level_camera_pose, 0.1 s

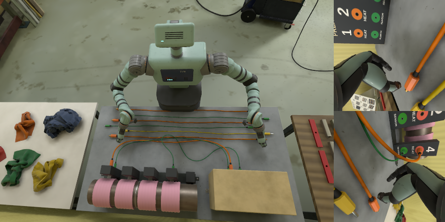R -441 1162 396, -58 82 2, -4 0 -100, 21, tips 13 16 104, 13 63 105, 5 36 62. L 500 1163 340, 58 82 -3, 6 0 100, 22, tips 13 -16 104, 13 -63 105, 5 -36 62. Base. Camera 2059, -8 89 45, 100 9 0
R390791349442582502496500400021t500500500i500500500m500500500 L625791335558582497506500600022t500500500i500500500m500500500 B500500500

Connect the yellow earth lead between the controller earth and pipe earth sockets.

R389791349443582502496500400022i501499500 L624791335558582497506500600021t500501500i500501500 B484509500
